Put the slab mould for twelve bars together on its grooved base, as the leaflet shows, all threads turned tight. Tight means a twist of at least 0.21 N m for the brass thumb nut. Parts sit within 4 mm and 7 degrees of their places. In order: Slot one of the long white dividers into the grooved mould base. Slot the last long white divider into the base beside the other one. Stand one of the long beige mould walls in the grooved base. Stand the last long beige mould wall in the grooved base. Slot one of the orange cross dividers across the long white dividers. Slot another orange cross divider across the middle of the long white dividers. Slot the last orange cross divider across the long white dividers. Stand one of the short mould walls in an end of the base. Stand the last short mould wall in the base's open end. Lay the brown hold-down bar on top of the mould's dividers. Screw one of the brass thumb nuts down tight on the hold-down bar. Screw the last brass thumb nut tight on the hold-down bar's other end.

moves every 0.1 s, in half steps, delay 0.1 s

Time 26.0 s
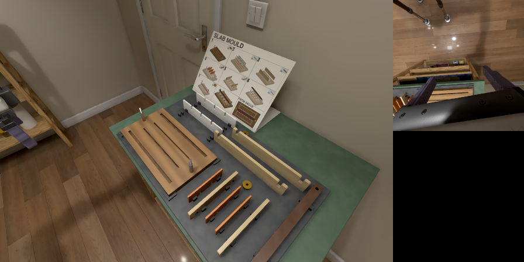C548 R383589331499600500425500566110e309555285

hold
B503500499
B512499496
B525499492
B539498489
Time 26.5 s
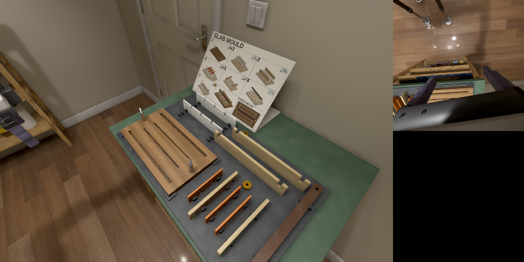C548 R385588333500600500425500567110e310555286

B550498485
B559497483
B565496480
B569496479
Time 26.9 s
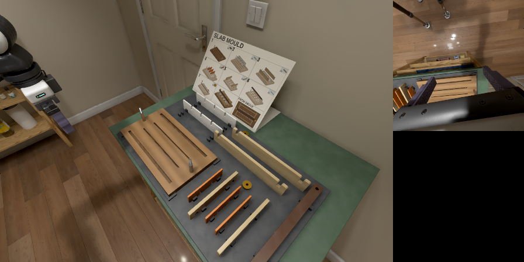C548 R406588345500600500428500570110e327555299

B571496478
B569496479
B565496481
B558497483
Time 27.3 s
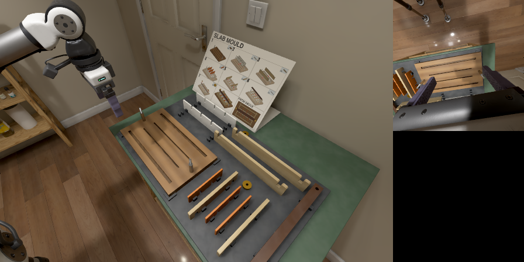C548 R436589360499600500433500574110e354555319

B550498485
B539498488
B527499492
B513499496
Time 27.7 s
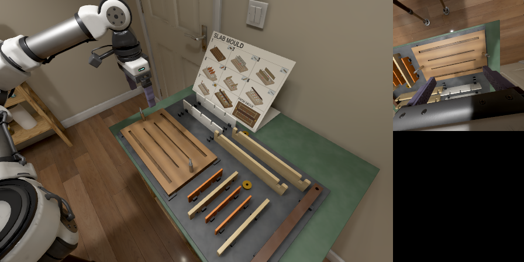C548 R456589370499600500435500576110e374555333

hold
hold
hold
hold
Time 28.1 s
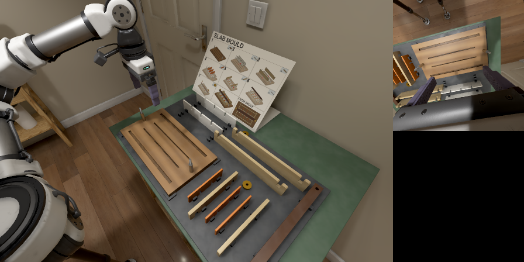C548 R458588370499600500436499577110e378555335

hold
hold
R508504504500494500460
R518508512500486500460
R532516521500476500460
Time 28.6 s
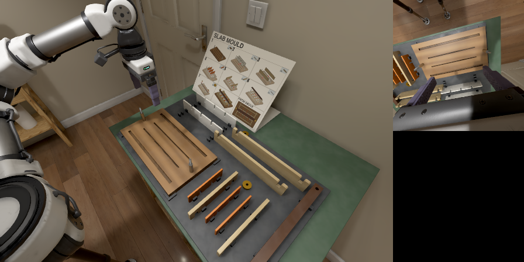C548 R458589370499600500435500576110e378555335

R542520529500468500460
R547524533500464500460
R551524535500460500460
R553526535500460500460
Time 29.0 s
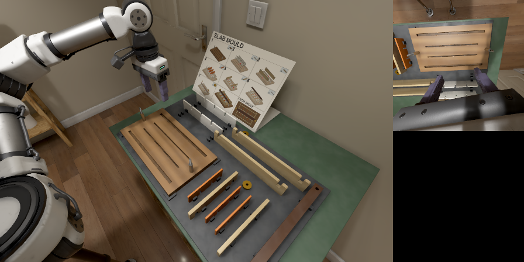C548 R466593376499600500421499561070e385554339

R553526535500460500460
R553526535500460498468
R551526537502458498500
R551526537502458500500
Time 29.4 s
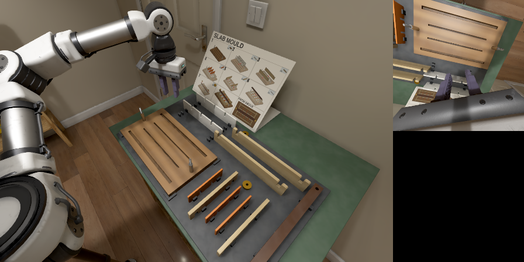C548 R476598383499600500407499537024e395553345

R551526535500460500500
R553526535500460500500
R553526535500460500500
R553526535500460500500
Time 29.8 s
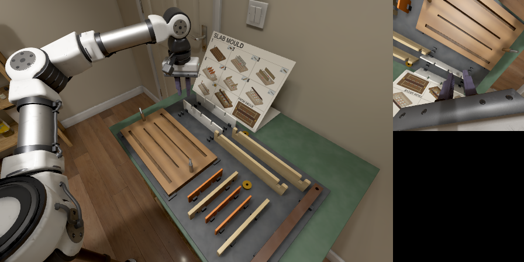C548 R487603390499600500400499509021e406554349

R553526535500460498500
R551526537502458498500
R551526537502458500500
R551526535500460500500
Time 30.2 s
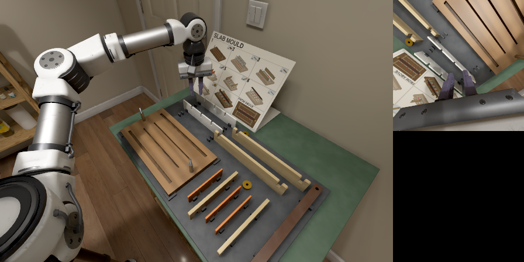C548 R497608397500600500402500481021e418557353

R553526535500460500500
R551528535500460500500
R551530535502460500500
R545544531500464500500
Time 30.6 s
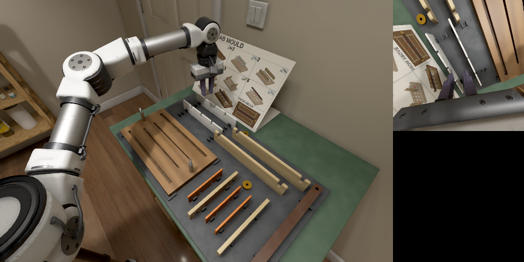C548 R508613404499600500411499454021e431560355

R538558527500472500500
R524558516500482500500
R512548508502490500500
R504532504
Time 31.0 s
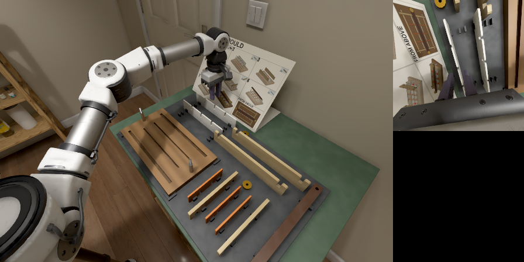C548 R515623409499600500422499437021e442567356

R502524500
R502516500
R500510500
R500506500
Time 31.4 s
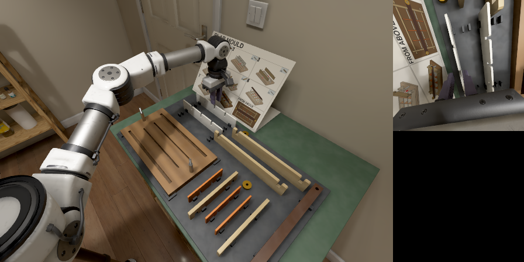C548 R516629409499600501423500436021e442569357

R500502500
hold
hold
hold
R496516500
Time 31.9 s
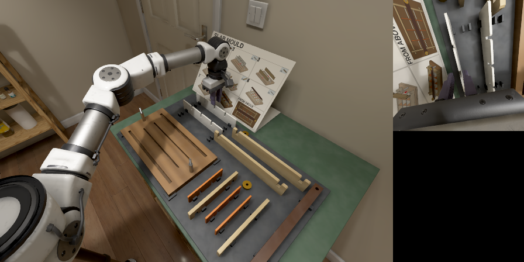C548 R516629409499600501423500436021e442570357

R494534500500500502500
R494542500
R498536500
R500522500
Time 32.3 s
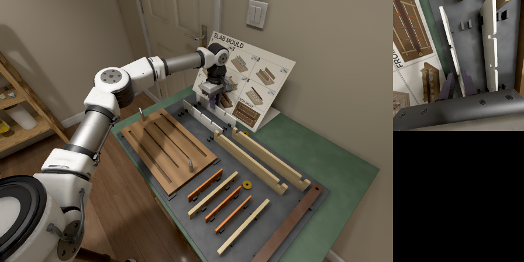C548 R515635409498600501423499436021e441572357

hold
hold
R500500500500500500479
hold
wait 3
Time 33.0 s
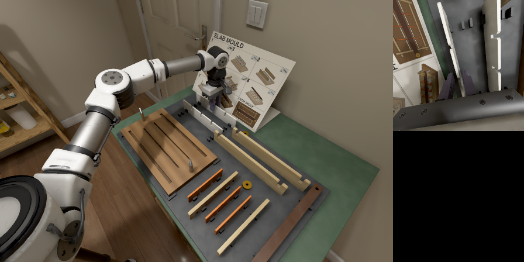C548 R515638409498600501423499436021e441573358

hold
hold
hold
R500480500
R498460500
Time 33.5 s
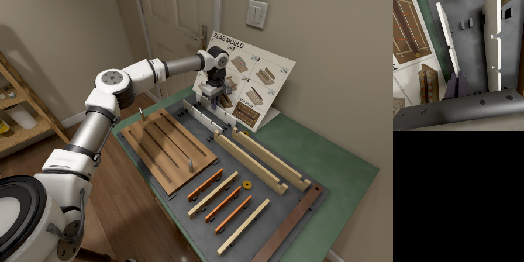C548 R515637409498600501423499436004e441573358

R490430492
R476416480
R453424457e432438489
R429450437
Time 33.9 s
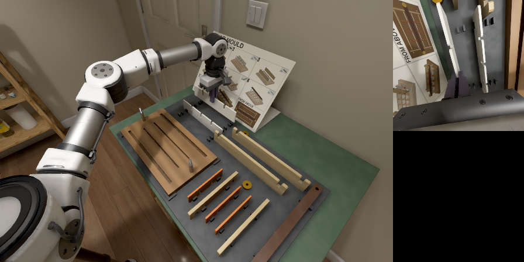C548 R512624407499600501423500436004e438567357

R415478423500500500500
R409496418e376486482
R409504416e380504480
R409504418
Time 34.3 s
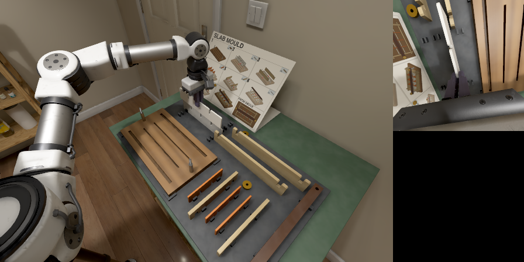C548 R495620392499600502423500436004e416558353

R409504418
R411504418
R419512425
R431520437
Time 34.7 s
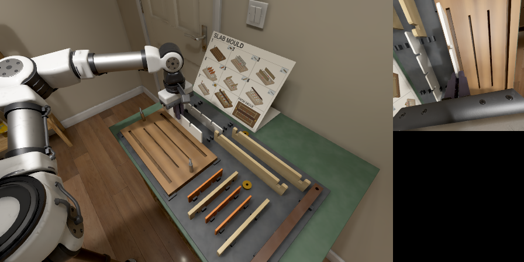C548 R478621376499600501423500436004e394557346

R455530457
R476536476
R492534490
R498526498
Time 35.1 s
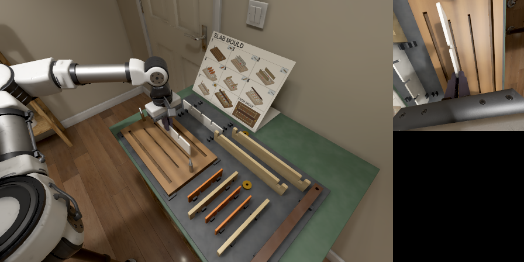C548 R469627368499600500423499436004e384558341

R498516500
R500510500
hold
hold
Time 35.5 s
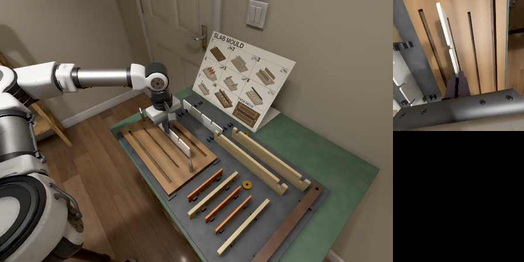C548 R469630368499600500423499436004e383560341

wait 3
R496504502504500500500
R494510502506500500500
R494512500504500502500
R498512498502500502500
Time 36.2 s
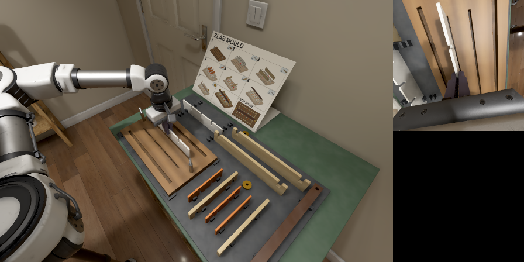C548 R469631368499600502423501436004e383560341

R502510498
R502508498
R502506498498500498500
R500508500
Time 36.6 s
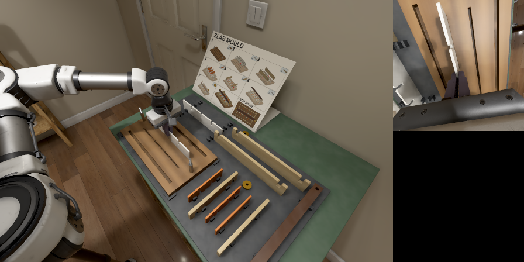C548 R468633368498600503423500436004e383560341

R500510502496500496500
R500512502
hold
hold
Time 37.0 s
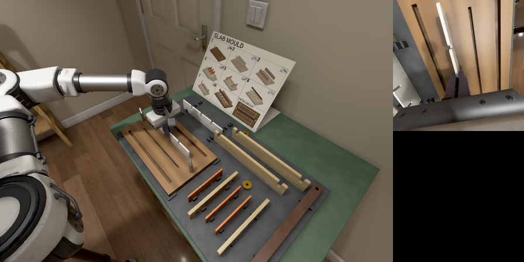C548 R468635368500600501423500436004e382562342

R500502500500500500517
hold
hold
hold
hold
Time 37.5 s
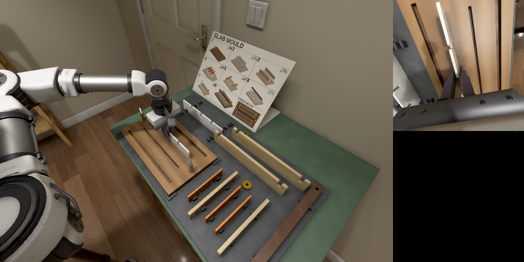C548 R468635368500600501423500436021e382563342

hold
R500498500
R500484500
R504466502
R518450516
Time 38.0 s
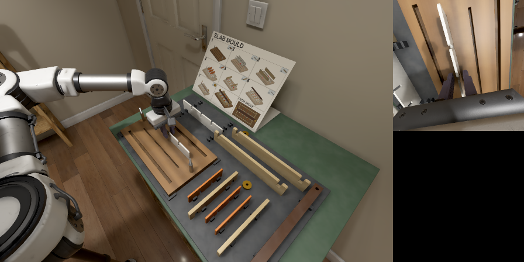C548 R468633368500600501423500436021e382562341

R537448535
R561464557
R577484571
R587498580
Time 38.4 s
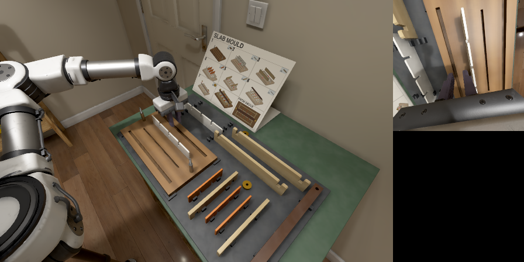C548 R477625376500600501423500436021e389559345

R587500580
R579500571500500502500
R567500561
R549506545
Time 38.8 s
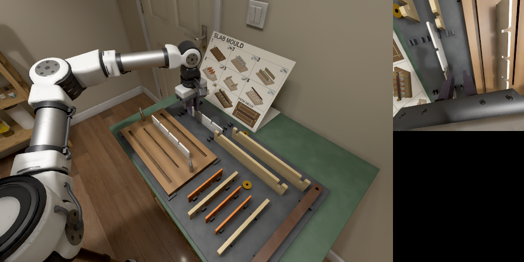C548 R494624391499600500423499436021e409562353

R531514531
R516520516
R506520508
R502514504
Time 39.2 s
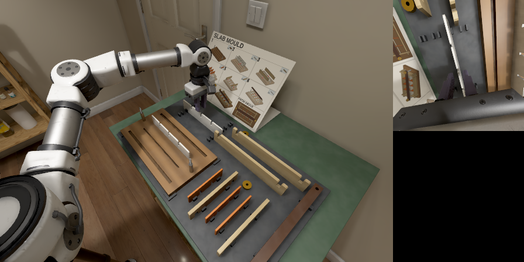C548 R500627396498600500423499436021e418565356

R500510500
R500506500
hold
hold
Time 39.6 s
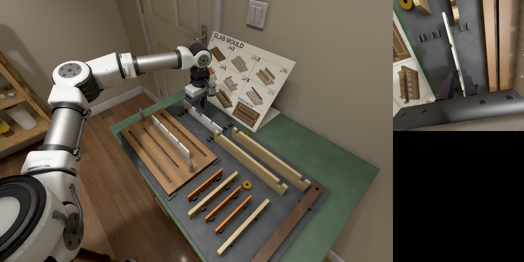C548 R500629396499600501423499436021e419566356

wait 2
R500510500
R500522500
R500534500
R500536500
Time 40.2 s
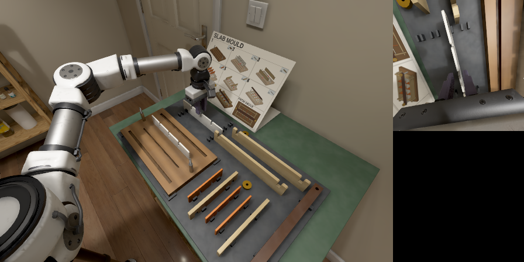C548 R500632396499600501423499436021e418567356

R500532500
R502522500
R500512500
R500504500
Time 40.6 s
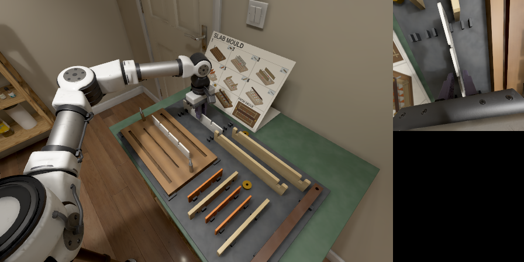C548 R500637396499600501423499436021e418570357

hold
R500500500502500500479
hold
hold
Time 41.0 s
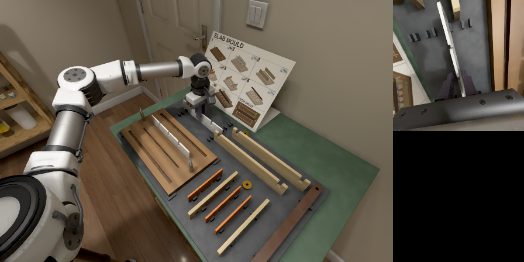C548 R500638396499600501423500436021e418570357

hold
hold
hold
hold
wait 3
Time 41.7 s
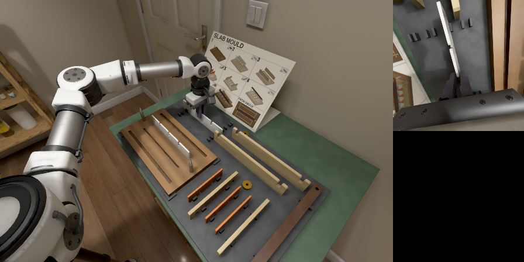C548 R500638396498600502423500436005e418570357

hold
hold
hold
R500482500
R500460500
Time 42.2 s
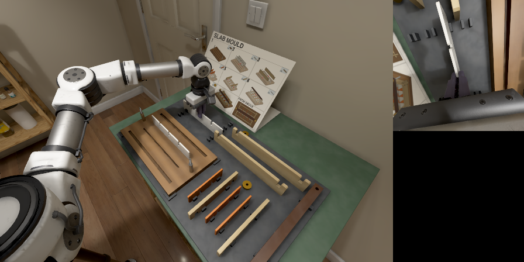C548 R500638396498600502423500436004e418570357

R496428498
R490408492
R468406471
R447424449
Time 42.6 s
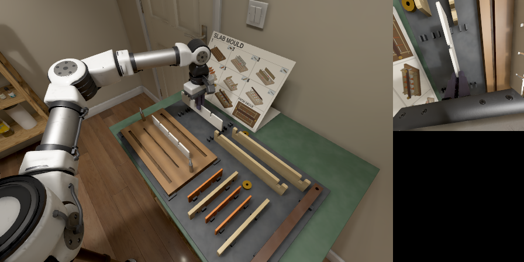C548 R499623395499600502423500436004e417564355

R423458433
R413484424e399500468
R409502418e393516464
R409506416
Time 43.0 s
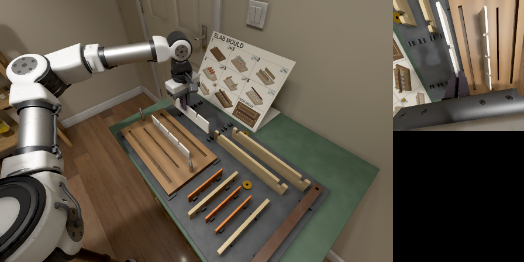C548 R484615382499600502423501436004e401558349

R407508416
R411512420
R423530431
R441546445
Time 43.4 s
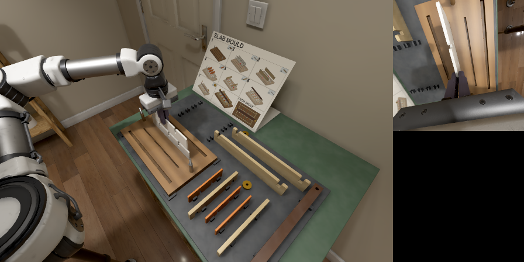C548 R466617366499600502423500436004e381559340

R463552465
R480546484
R494536494
R498524498
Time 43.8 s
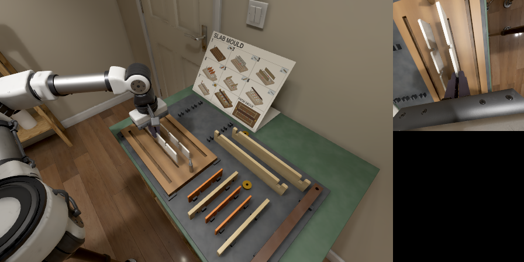C548 R459626360499600501423500436004e372563334

R500516498
R500510500
R500506500
hold
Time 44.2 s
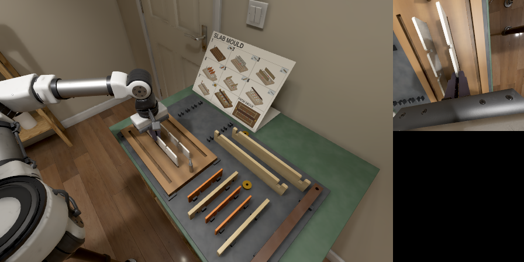C548 R459630360499600501423500436004e372565334

R500500500
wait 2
R500504500502500502500
R498508500506500502500
R498510500
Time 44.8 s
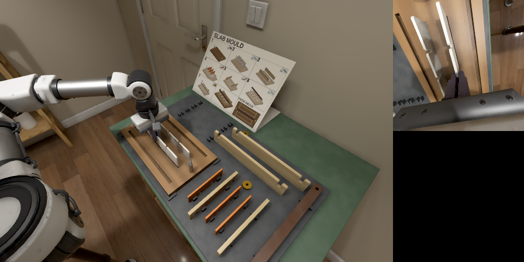C548 R459630360498600502423500436004e372565335

R500510500
R502508498500500502500
R502508498
R502508498500500500500
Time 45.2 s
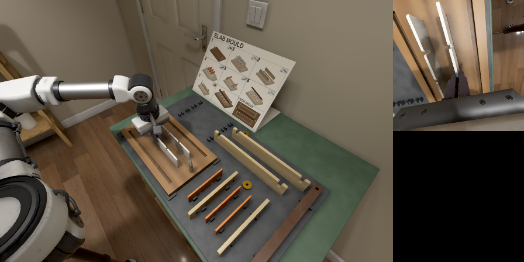C548 R459632360497600503423500436004e372565335

R500508500498500496500
R500510502496500496500
R500512502
R500508500498500498500
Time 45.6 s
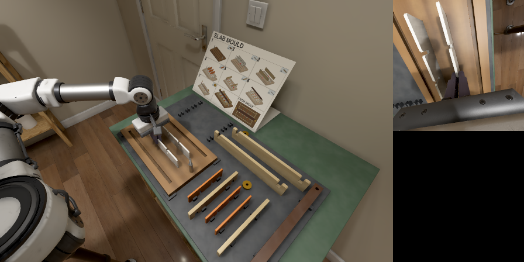C548 R459634360499600502423500436004e372567335

hold
R500502500
hold
hold
R500502500500500500522
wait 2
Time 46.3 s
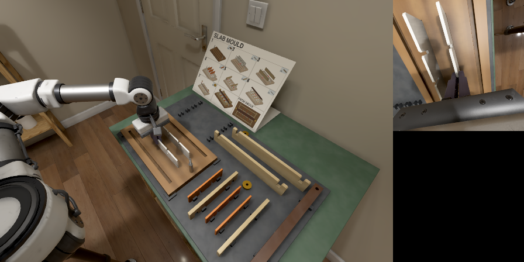C548 R459635360499600502423501436004e371567335

hold
hold
hold
R500490500
